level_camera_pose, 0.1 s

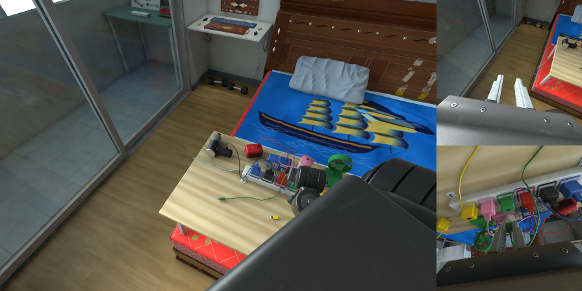R 322 696 453, 25 81 53, -91 0 42, 14. L -568 454 162, -2 62 78, 97 19 -13, 25. Base. Head -35 48. Camera 1601, 0 74 67, 100 0 0
R581674363525581553409500542014 L358613291498562578597519487025 B500500500 E500500

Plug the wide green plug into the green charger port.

R581674363525581553409500542007 L358613291498562579597519487025
